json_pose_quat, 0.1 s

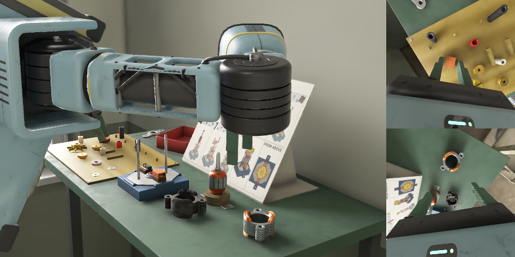R 414 -319 160, 0 0 -100, -87 -50 0, 94. L 474 348 22, 25 -25 -93, -70 -71 0, 33. Base. Camera -297 -1055 500, 60 75 -28, 78 -63 0
{"right": {"position": [0.414, -0.319, 0.160], "rotation": [0.000, -0.865, 0.501, 0.000], "gripper": 0.094}, "left": {"position": [0.474, 0.348, 0.022], "rotation": [0.068, 0.910, -0.373, 0.168], "gripper": 0.033}, "base": [0.000, 0.000, 0.000]}

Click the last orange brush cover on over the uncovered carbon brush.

{"left": {"rotation": [0.067, 0.911, -0.369, 0.168], "gripper": 0.010}}
